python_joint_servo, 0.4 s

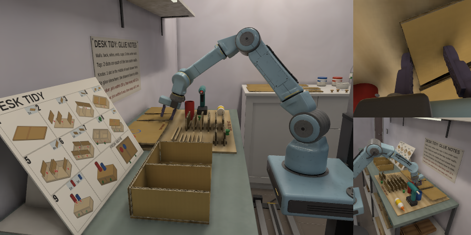R joints 36 35 26 94 -26 42 -109, 630 -171 889, 32 1 -95, 95 3 32, 39. Torso joints 404. Base. Camera 381 976 1205, 18 -95 -26, -98 -18 -3
arm.servo_j([0.626, 0.617, 0.447, 1.634, -0.451, 0.738, -1.897])
arm.gripper.move(0.039)
torso.move(0.404)
base.move(0.000, 0.000, 0.000)

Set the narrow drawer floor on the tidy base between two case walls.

arm.servo_j([0.642, 0.603, 0.463, 1.634, -0.439, 0.740, -1.909])
arm.gripper.move(0.026)
